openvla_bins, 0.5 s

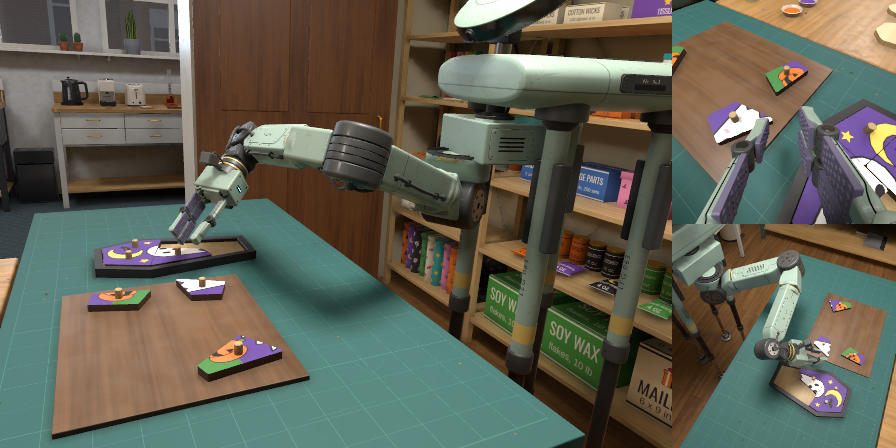R -276 16 956, -39 76 -52, -89 -17 42, 31. Base. Camera 393, 5 -96 -29

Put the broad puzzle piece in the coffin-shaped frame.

157 149 80 138 75 110 66 128 128 128
